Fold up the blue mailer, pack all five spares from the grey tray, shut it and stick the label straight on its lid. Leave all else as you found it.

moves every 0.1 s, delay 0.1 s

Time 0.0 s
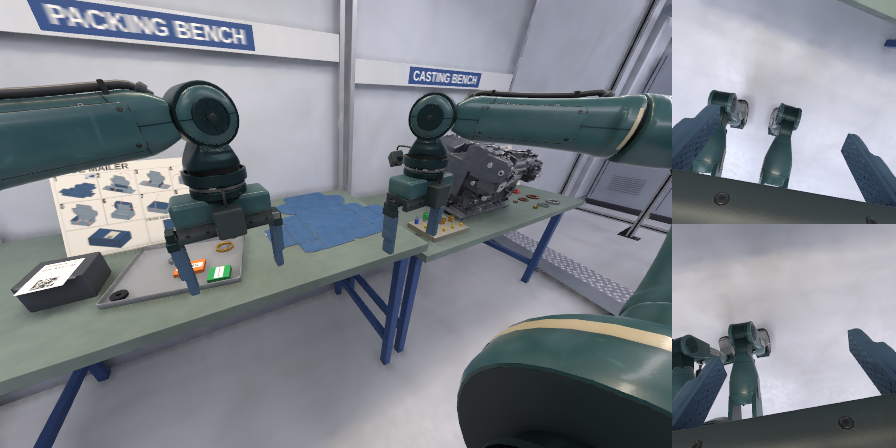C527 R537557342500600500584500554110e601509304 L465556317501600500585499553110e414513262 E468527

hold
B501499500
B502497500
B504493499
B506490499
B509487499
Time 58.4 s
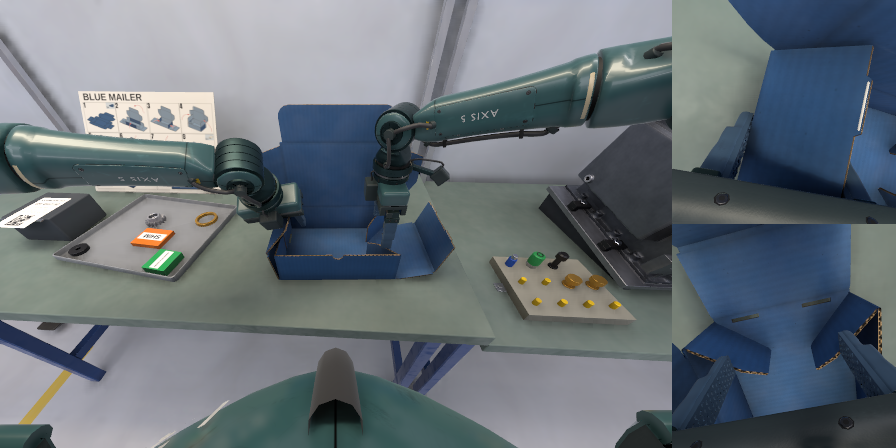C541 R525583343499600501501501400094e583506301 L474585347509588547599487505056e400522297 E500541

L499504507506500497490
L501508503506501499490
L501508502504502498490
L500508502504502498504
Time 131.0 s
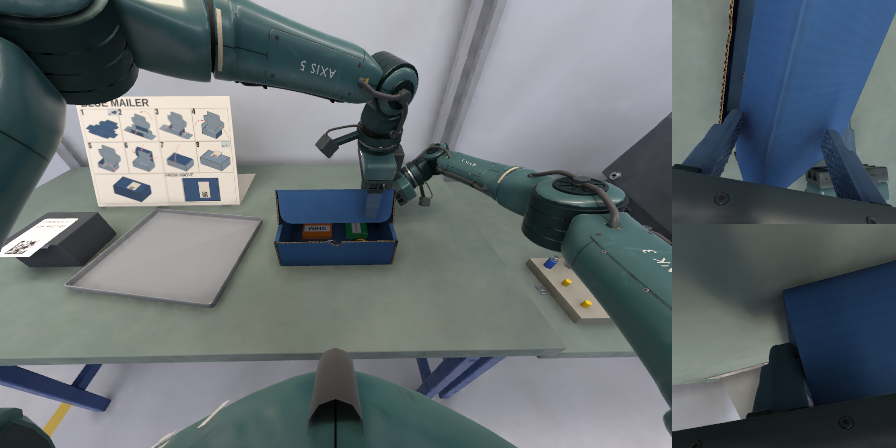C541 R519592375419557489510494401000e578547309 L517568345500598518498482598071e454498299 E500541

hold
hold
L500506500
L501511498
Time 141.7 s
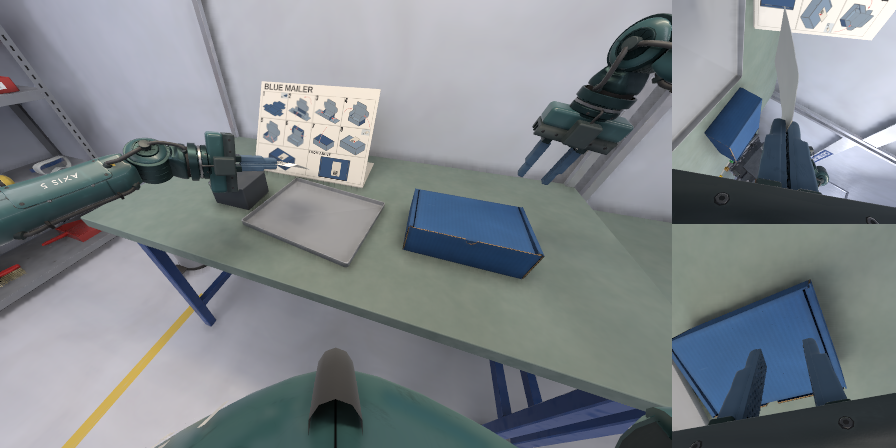C541 R602558354490599512586515452034e620516274 L471556366586523545511405530000e380545279 E500541

L563499485e524473527
L564499485500500499500e531464529
L563499485
L563500485
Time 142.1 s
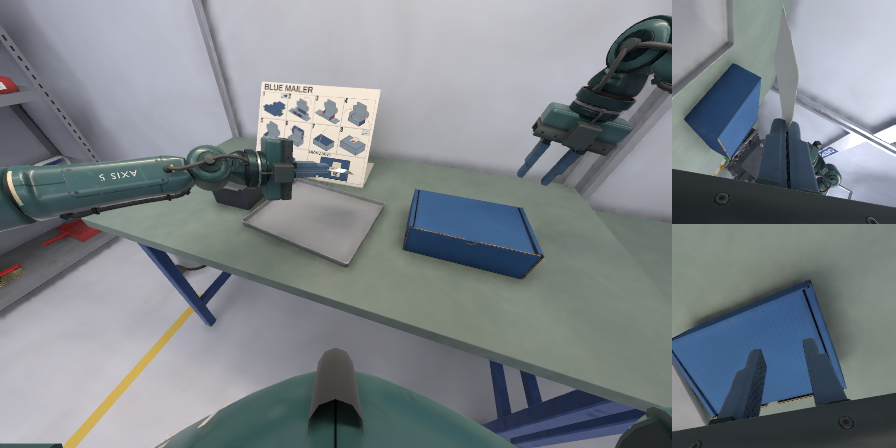C541 R602558354490599512586515452034e620516274 L499556359587523544510405530000e391533291 E500541

L563500486
L563500486
L563500486
L563499485
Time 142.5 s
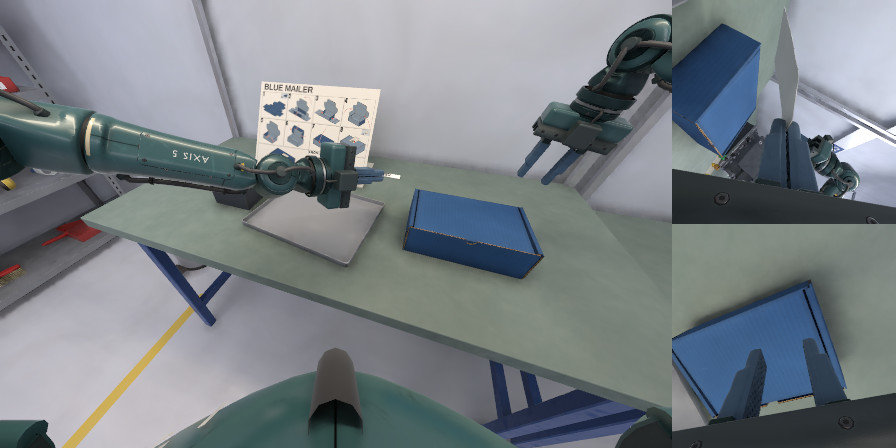C541 R602558354490599512586515452034e620516274 L528557352587523544510405530000e416515302 E500541

L563499485501500500500
L563500485
L563500486
L561502486
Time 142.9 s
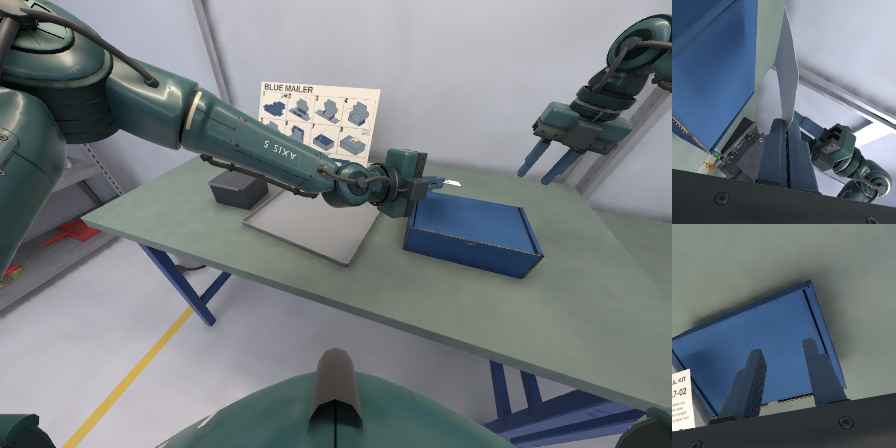C541 R602558354490599512586515452034e620516274 L559557345587523545510405529000e453506304 E500541

L555506488
L537515495e532521500
L519523501e512531509
L506517503e501523508
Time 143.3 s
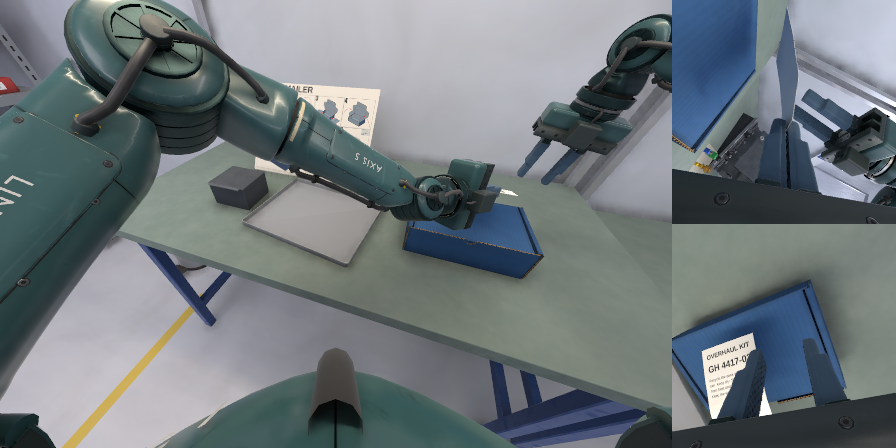C541 R602558354490599513586515452034e620516274 L578561342586523545510405529000e467511302 E500541

Le499508503
hold
hold
R494502501500499498500 L499506500
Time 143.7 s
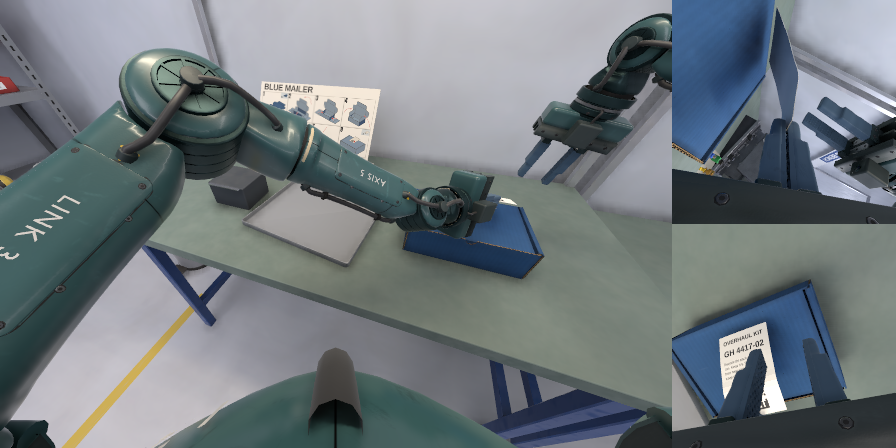C541 R602558354490599513586515452034e620516274 L580565342587523545510405529000e468516304 E500541

R487503503500497497500 L499511499
R481504505499494495500 L499510499500501500500
R476506506498493494500 L499509499
R472510507498493493500 L499510498e496513505
